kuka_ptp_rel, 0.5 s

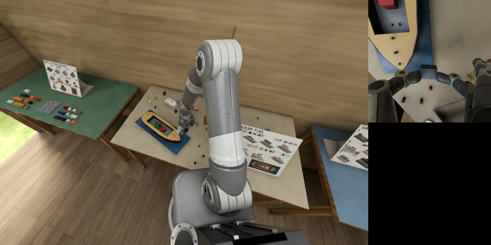R joints -3 38 8 120 -23 26 71, 513 76 111, 2 -2 -100, 61 -79 3, 27, tips 0 -28 159, 30 100 174, 0 22 161, -30 94 176. Torso joints 889. Base. Camera 12 148 927, 57 -7 -82, -12 -99 0

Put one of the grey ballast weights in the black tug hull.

PTP_REL {A1 -8.55, A2 1.87, A3 1.15, A4 -7.04, A5 -0.52, A6 6.20, A7 0.19}
GRIP(12.6)
